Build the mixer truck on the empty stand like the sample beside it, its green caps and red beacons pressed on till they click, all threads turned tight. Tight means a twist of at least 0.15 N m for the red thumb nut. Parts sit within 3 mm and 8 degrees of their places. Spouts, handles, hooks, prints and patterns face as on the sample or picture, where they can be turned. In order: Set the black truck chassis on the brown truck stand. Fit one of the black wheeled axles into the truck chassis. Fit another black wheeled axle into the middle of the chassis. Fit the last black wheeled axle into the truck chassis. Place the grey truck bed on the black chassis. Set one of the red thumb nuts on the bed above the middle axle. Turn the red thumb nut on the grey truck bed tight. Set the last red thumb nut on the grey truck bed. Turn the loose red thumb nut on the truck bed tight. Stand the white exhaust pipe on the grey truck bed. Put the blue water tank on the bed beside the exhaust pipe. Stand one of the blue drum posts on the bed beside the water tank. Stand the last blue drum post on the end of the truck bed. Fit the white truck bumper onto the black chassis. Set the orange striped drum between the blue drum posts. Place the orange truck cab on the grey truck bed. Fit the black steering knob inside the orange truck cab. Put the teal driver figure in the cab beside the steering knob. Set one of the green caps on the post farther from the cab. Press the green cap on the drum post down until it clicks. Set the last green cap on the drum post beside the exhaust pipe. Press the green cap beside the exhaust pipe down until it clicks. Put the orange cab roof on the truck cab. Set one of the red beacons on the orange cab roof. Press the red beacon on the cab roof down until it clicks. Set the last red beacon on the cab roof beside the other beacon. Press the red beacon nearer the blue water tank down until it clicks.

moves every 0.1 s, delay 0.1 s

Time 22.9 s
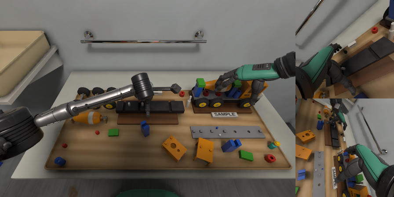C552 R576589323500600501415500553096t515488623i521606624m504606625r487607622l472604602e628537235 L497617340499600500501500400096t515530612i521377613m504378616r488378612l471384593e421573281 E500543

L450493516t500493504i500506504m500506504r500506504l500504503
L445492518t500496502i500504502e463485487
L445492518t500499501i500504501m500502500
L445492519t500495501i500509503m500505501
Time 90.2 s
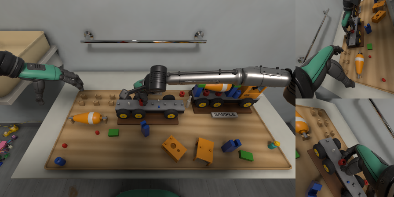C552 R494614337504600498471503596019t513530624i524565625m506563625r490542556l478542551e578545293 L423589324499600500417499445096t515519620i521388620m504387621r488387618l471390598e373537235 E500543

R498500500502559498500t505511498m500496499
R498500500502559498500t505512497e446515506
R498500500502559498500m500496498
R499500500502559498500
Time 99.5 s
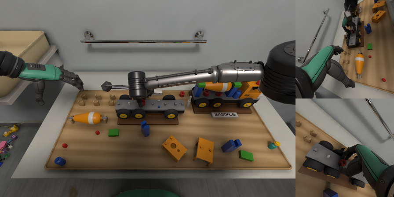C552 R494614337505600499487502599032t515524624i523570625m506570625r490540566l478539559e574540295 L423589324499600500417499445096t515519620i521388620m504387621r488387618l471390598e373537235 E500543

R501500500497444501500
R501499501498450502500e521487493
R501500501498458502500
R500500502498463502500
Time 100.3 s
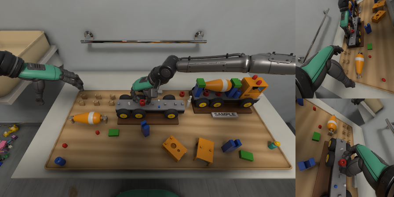C552 R494615337505600499403505525032t515524624i523570625m506570625r490540566l478539559e583540292 L423589324499600500417499445096t515519620i521388620m504387621r488387618l471390598e373537235 E500543

R501501499498468500500
R500500499499476500500i500495500m500495500
R499500500500487501500t500501500i500499500m500499500
Rt500504499i500498499m500499499r500500499l501500499
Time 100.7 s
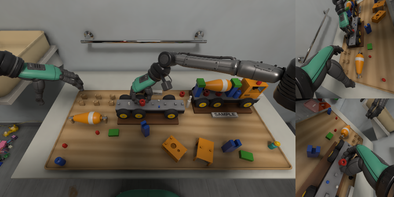C552 R494615337504600499400504493023t515528624i523566626m506565625r490540566l478539559e580546293 L423589324499600500417499445096t515519620i521388620m504387621r488387618l471390598e373537235 E500543

R501500500t500509497i500496498m500497498r500500497l501500497
Rt501511497i499495498m500496498
R500499500500503499500i499494499m500495499r500500497
R500499500501514499500r500500497l501501498
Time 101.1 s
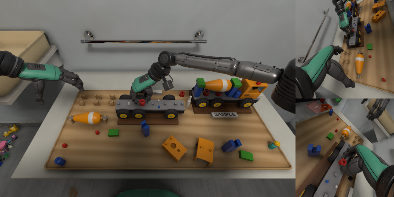C552 R494615337504600499400504492020t515529624i523566625m506564624r490540563l479539557e579547293 L423589324499600500417499445096t515519620i521388620m504387621r488387618l471390598e373537235 E500543

R500499500501526499500l501501498
R500499500502534500500t501510498i499494499r500500497l500500498
R500499499502537500500r500500497l500500498
R500499499501538500500e506483499
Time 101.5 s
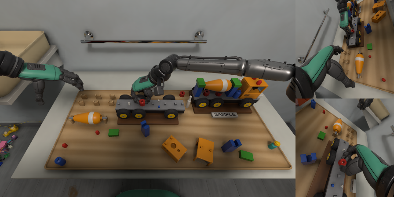C552 R494615337505600499406505534020t515529624i524565625m506563625r490540560l479540554e584540292 L423589324499600500417499445096t515519620i521388620m504387621r488387618l471390598e373537235 E500543

R499500499501538500500r500501497l500501498
R498500499501538500500
R498500499501541499500
R498500499501548499500m500496498r499501499l500501499
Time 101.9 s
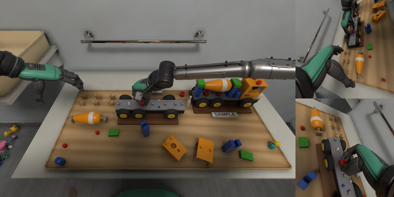C552 R494615337505600498437504577020t514529624i523565625m506563625r490541557l479541552e583539292 L423589324499600500417499445096t515519620i521388620m504387621r488387618l471390598e373537235 E500543

R498500499502554499500e472512509
R498500499503557499500
R498500500503558499500t504510497r500501499e454513510
R498500500502558499500
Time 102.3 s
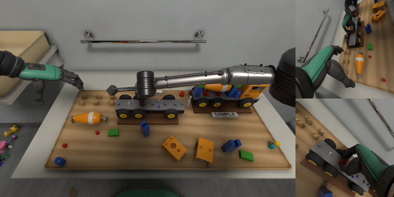C552 R494615337504600499507501600020t513529624i523565625m506564625r490542557l478541551e571544295 L423589324499600500417499445096t515519620i521388620m504387621r488387618l471390598e373537235 E500543

R498500499502558498500e447516504
R498500499501558498500
R498500499501558498500t505511497r500501499
R499500499501558499500e449515492
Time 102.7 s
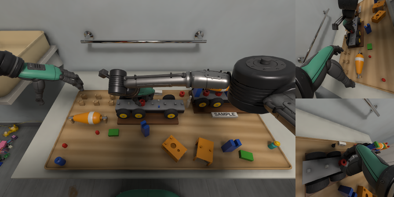C552 R494615337504600498576498565020t513530624i523565625m506564625r490542556l478541551e551551296 L423589324499600500417499445096t515519620i521388620m504387621r488387618l471390598e373537235 E500543

R500501499502558499500t504506499i500496499m500497499e450508491
R500501499502558499500t501501500i500499500m500499500r500499500e450496490
R500501498501555499500t499499500i499500500m500501500e451490489
R500499499501546499500t499498500i499501500m500502500
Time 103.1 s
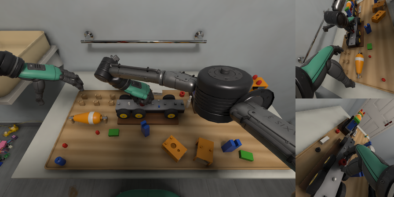C552 R494616338504600499600496492022t513529624i524566626m506565625r490542556l478541551e532551292 L423589324499600500417499445096t515519620i521388620m504387621r488387618l471390598e373537235 E500543

R501500499500533500500t500498500i500502500m500502500e468495488
R501500498500517500500t501497500i500503500m500502500
Rt501497500i500503500m500503500
R500499499
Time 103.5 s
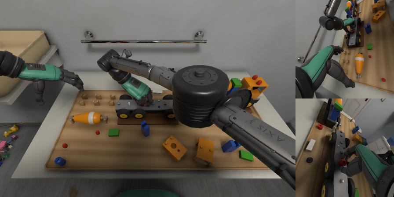C552 R494616337504600498593496462028t513525624i523569626m506568625r490542556l478541551e524550288 L423589324499600500417499445096t515519620i521388620m504387621r488387618l471390598e373537235 E500543

Ri500502500m500502500r500499502l500499501
Rt501499500r500497503l500499503
R499500500499491500500m500501500r500499506
R499500500499478501500l501499505
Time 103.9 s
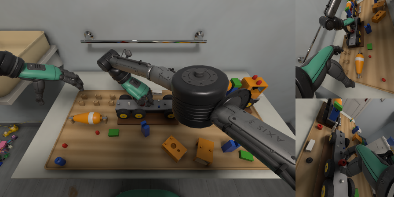C552 R494615337504600498594495466031t514524624i523570626m506570625r490540559l478540554e525550289 L423589324499600500417499445096t515519620i521388620m504387621r488387618l471390598e373537235 E500543

R500500500498463501500t501499501r500500503
R500500500498451501500r500500502l500500503e544501515
R499499499498444500500r500500502l500500502e547502512
R499498499498442501500r500500502l500500502
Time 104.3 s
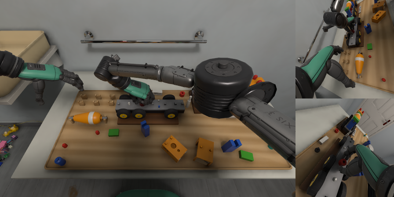C552 R494615337504600498596497527032t515523625i523570626m506570625r490540563l478540558e540549294 L423589324499600500417499445096t515519620i521388620m504387621r488387618l471390598e373537235 E500543

R499497500498442501500r500500502
R499499499497442501500r500500502
R499500498497442500500
R500500498498442501500
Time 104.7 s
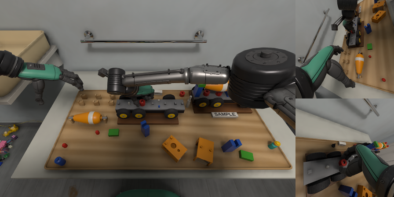C552 R494615337504600498555499583032t515523625i523571626m506570625r490540565l478540559e555546297 L423589324499600500417499445096t515519620i521388620m504387621r488387618l471390598e373537235 E500543

R501500499498443501500
R501500499498443501500e547486491
R501500500497443501500
R501500500497444501500t500502500i501498500e533486490
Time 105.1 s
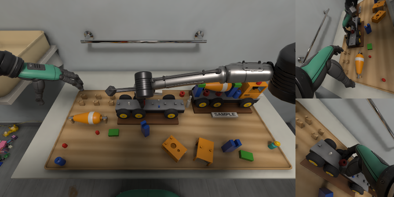C552 R494615337506600499469503595032t515523625i523571626m506570625r490540566l478540559e577539294 L423589324499600500417499445096t515519620i521388620m504387621r488387618l471390598e373538235 E500543

R501501500498451502500t500506500i501494500m500495500
R501499502499461502500i500494500
R501499502499475502500t500505500
R500498502499488501500t500502499i499498499m500500499
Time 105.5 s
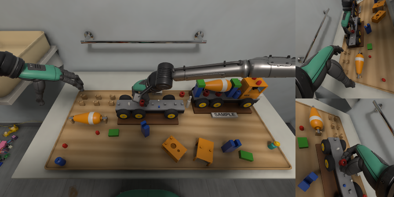C552 R494616336505600499425504566023t515528625i524566626m506566625r490540566l478540559e583537292 L423589324499600500417499445096t515519620i521388620m504387621r488387618l471390598e373538235 E500543

Rt501507498i500496499m500499499r500500498l501500499
Rt501511496i499494498m500497498r500500497l501500497
Rt500510497i500495499m500497499
Rt500505499i500498499m500499500r500500497
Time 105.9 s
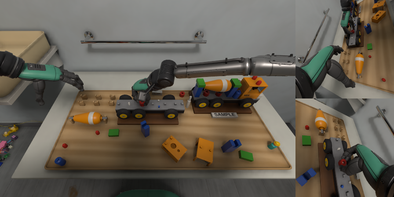C552 R494615337505600499421504561021t515529624i524564625m506566624r490540563l479540557e584536292 L423589324499600500417499445096t515519620i521388620m504387621r488387618l471390598e373538235 E500543

Rt500506499i500497499r500500497l500500498
Ri499497499m500498500l500500498
Rt500508498i499496499m500497499r500500497l500500498
Rl500501498
Rr500501497l500501498
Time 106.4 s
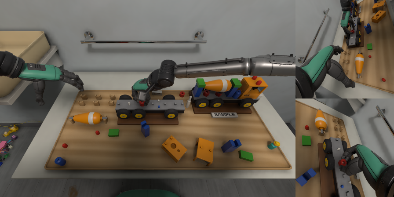C552 R494615337504600499421504561021t515529624i524564625m506565625r490540559l479540553e584536292 L423589324499600500417499445096t515519620i521388620m504387621r488387618l471390598e373538235 E500543

Rl500501498
Rl500501498
R500499500500503500500r499501499
R500499500500512500500e496498502
R499500499501523499500
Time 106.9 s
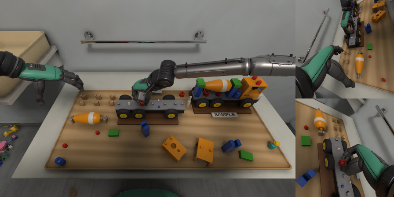C552 R494615337504600498423504563021t515529624i524564625m506565625r490541557l478542551e584536292 L423589324499600500417499445096t515519620i521388620m504387621r488387618l471390598e373538235 E500543

R499500499501535499500t501508498r500501499
R499500499502543499500
R499500500502547500500t502509498i499495499m500496499r500502499e475510508
R498500500502548500500t502510498
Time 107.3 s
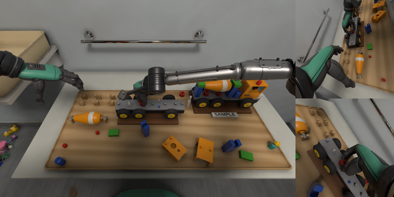C552 R494615337504600498470503595020t514529624i524564625m506566625r490542556l478542551e578539294 L423589324499600500417499445096t515519620i521388620m504387621r488387618l471390598e373537235 E500543

R498500500502548499500t502512497i499494499m500495498
R499500500502548499500i499495499e459512507
R499500500501548499500t503512497m500495498
R499501500501545499500
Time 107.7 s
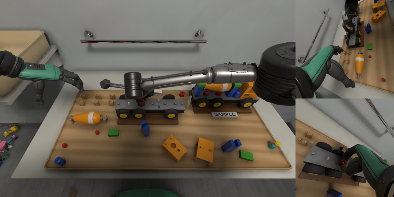C552 R494615337504600498536500593020t513529624i524563625m506565625r490543556l478542551e563544297 L423589324499600500417499445096t515519620i521388620m504387621r488387618l471390598e373537235 E500543

R499501499501535499500
R499500499501523499500
R499500499500511499500e487500500
hold
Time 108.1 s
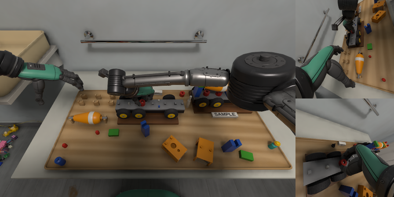C552 R494615337504600499566498575020t513530624i524564626m506566625r490543556l478542551e554547296 L423589324499600500417499445096t515519620i521388620m504387621r488387618l471390598e373537235 E500543

Rt505511497i499494498m500493498
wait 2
Rt506518495i498490497m500490496
R500500499t507521493i498489496m500488495
R501500499500506500500i498488496
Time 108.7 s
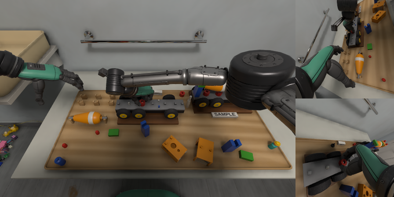C552 R494615337504600498566498575019t513531624i524564625m506566625r490543556l478542551e554547297 L423589324499600500417499445096t515519620i521388620m504387621r488387618l471390598e373537235 E500543

R501501500500514500500
R501501500500520500500t506521493
R501500500501521500500
R501501500501521499500
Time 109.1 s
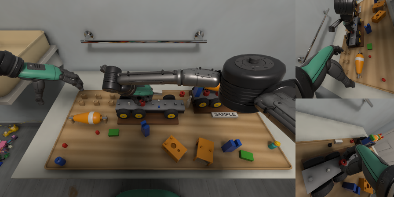C552 R494615337504600498581498558018t513531624i525563625m506565625r490543556l478542551e549549296 L423589324499600500417499445096t515519620i521388620m504387621r488387618l471390598e373537235 E500543

R502501500501521499500
R502501499501522499500t510521493m499488495
R502501499501522500500
R502501500500517500500
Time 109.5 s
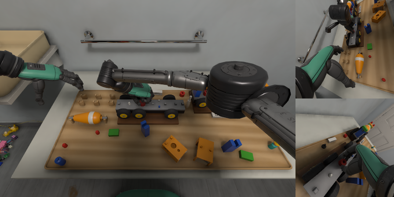C552 R494615337504600498595497532018t511531624i525563625m506564624r490543556l478542551e543552294 L423589324499600500417499445096t515519620i521388620m504387621r488387618l471390598e373537235 E500543

Rt512521493
hold
Rt514522493
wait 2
Rt515522492 Lt500499501i501501501m500501501r500502501
Lt500497502i502503503m501502502r500526503l501508505
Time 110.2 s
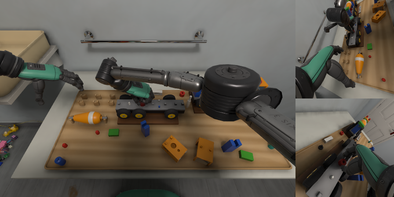C552 R494615337504600498597497526018t511531624i525563625m506564624r490543556l478542551e541553294 L423589324499600500417499445096t515519620i521388620m504387621r488387618l471390598e373537235 E500543

Lt500495503i502505503m502505503r500556489l504540509
Lt500494503i502505503m502506503r502567458l507566488
Lr503546450l506559461
Lr502517464l505531457
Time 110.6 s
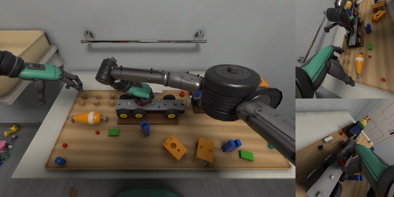C552 R494615337504600498597497526018t511531624i525563625m506564624r490543556l478542551e541553294 L423589324499600500417499445096t515514623i523393624m506392625r489453594l476445599e373537235 E500543

Ll501506474
Lr500500497
Rt515522492i497487496 Lr500500498
Lr500500498l501500498
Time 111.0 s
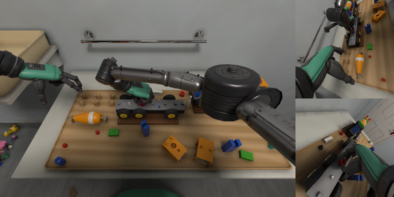C552 R494615337504600498597497526018t512531624i525563625m506564624r490543556l478542551e541553294 L423589324499600500417499445096t515512623i524394624m506394625r490460569l479461562e373537235 E500543

Lr500500498
Lr500500498l500500498
R501500501t508512497i498494498m500495498 Lr500500498l500500498
Rt499500500i499500500m500499500
R501499501t500499500i500501500m500501500
Rt501499500i500502500m500502500
Rt502499500i500502500m500503500
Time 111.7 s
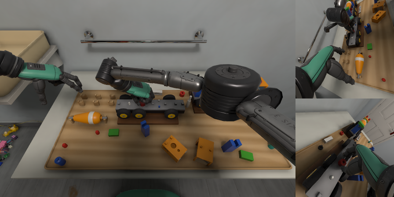C552 R494615337504600497597497526021t510528624i525564625m506565624r490543556l478542551e541553294 L423589324499600500417499445096t515512623i524394624m506394625r490460567l479461560e373537235 E500543

Rt502498500i500503500m500503500
R500495500t503492500i500507500m500507500r500498503l500499501e499494501 L505501502t500490501i500509501m500506500
R500486500t505492500m500505501r500497504l501498505 L514502506t500484501i500514501m500512500
R507476499501494500500t504495500i499504500r500497504 L527504511t500485501i500514501m500512500
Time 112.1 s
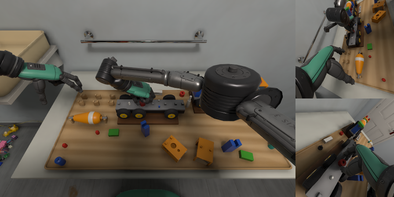C552 R494615337504600498597497525028t511525624i525568625m506569624r490543556l478541551e541552294 L423589324499600500417499445096t515510623i524396625m506395625r490460567l479461560e373538236 E500543

R522472497501483500500t502497500i499504500m500503501r500499506l500499503e541472511 L541507516t500488500i500512500m500512500
R536473495500473501500l500500502e558458511 L550509520t500487500i500512500m500512500
R544480493499469501500l500500502e567460503 L554509522500501500500t500486500i500511500m500512500
R544486492499467501500r500500502e568471494 L555508523t500487500i500512500m500512500
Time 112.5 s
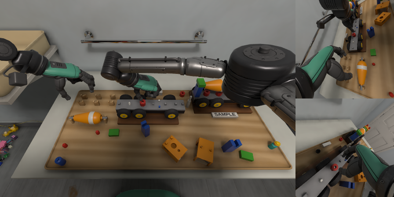C552 R502605336504600500590497544039t515520624i524574625m506574625r490540563l478539556e555541297 L438592330499600500417499445064t515492624i524414625m506411625r490460567l479461560e377545247 E500543

R541490491499466500500r500500502l500500502e566479487 L555509522501501500500t500490500i500511500m500512500
R538492492499466500500e563483481 L554510522t500498500i500505500m500511500
R537492492499467500500e562490474 L553509522t500498500i500504500m500505500
R536492493499467500500l501500501 L554509522501501500500i500502500m500501500r500499499
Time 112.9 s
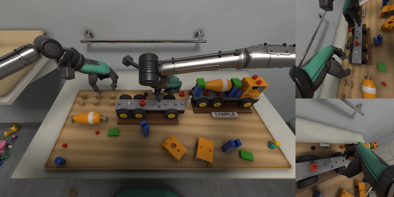C552 R518600333503600500560498580040t515519624i524575625m506574625r490540566l478539558e582531293 L460596340499600500416499446037t515479624i524427625m506426625r490460567l479461560e387553264 E500543

R536492493500467500500 L554509522t501484497i499509498m500506498r500499498l500499498
R536492493500466501500 L554510522t500498500i500502500m500501500r500499500l500499500
R536492493499466501500 L554510522t501486497i499507499m500508498r500500498l500500499
R537492494499467500500 L554509522500501499500t499507501i501496501m500498501r500500501l500501501
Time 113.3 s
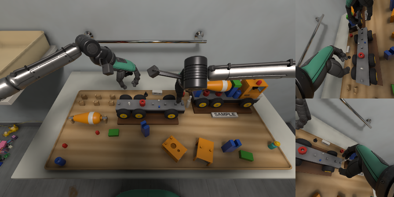C552 R534597330502600501512499599040t515519624i524575625m506574625r490540566l479539559e611529272 L484600350499600500415499447025t516472624i523432625m506430624r490460566l479460559e408559281 E500543

R537493494499467500500 L554510522e549501525
R537493493499467500500 L553510523e552498522
R538492493499466500500 L553511523501501500500i500498500e555497518
R540491493499466500500 L551512521
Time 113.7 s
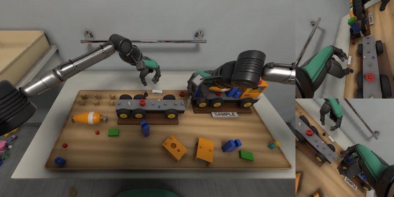C552 R548594327501600500466501594040t515519624i524575625m506574625r490540566l479539559e624531251 L506604359499600499415499448032t515477624i524429625m506429625r490460566l478461560e429559291 E500543

R542491493499467500500 L546516519
R543491493500469500500 L534517515
R541491492500471499500 L518519509
R535492493500476499500 L506516504
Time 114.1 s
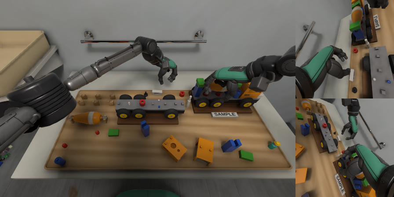C552 R565590324501600500429501570040t515519624i524575625m506574625r490540566l479539559e628533238 L522610366499600499414498449033t515477624i524429625m506429625r490460566l478461560e448559293 E500543

R525493494499482500500
R516496496499489500500
hold
hold
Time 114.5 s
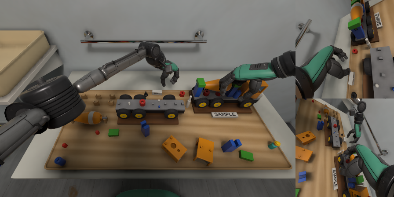C552 R574588322501600500415501553040t515519624i524575625m506574625r490540566l479539559e628534236 L523614367499600500414499449033t515477624i524429625m506429625r490460566l478461560e449559292 E500543

hold
B500499500
B500492500
B500480500
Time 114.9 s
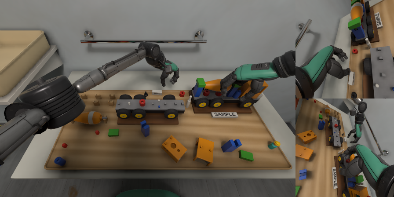C552 R575588322502600499415502553040t515519624i524575625m506574625r490540566l479539559e628534236 L523614367499600500414499448033t515477624i524429625m506429625r490460566l478461560e449560292 E500543

B500468500
B500462500
B500466500
B500478500
